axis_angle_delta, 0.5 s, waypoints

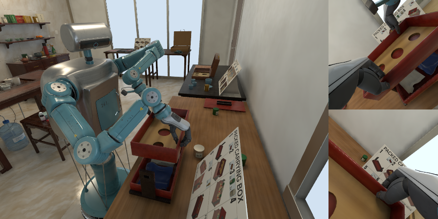R 594 -214 230, 0 0 -100, 100 -1 0, 2, tips 16 39 124, 18 55 125, 4 56 125. L 416 -34 230, 0 0 -100, -100 0 0, 2, tips 15 -38 124, 20 -55 125, 4 -55 125. Base. Camera 687 -746 664, -25 85 -47, 96 26 -3

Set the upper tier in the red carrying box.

right position: 0.0 0.1 0.1; rotation: -0.63 0.77 0.08 0.5; gripper: 0.0; thumb: 0.4 2.6 -1.2; index: 0.1 -1.7 -0.7; middle: 0.1 -0.7 -0.3
left position: 0.0 0.2 0.1; rotation: -0.93 0.09 0.35 0.1; gripper: 0.0; thumb: 0.3 -2.6 -1.2; index: 0.0 1.6 -0.7; middle: 0.1 0.9 -0.5
base: -1.1 -2.9 0.0
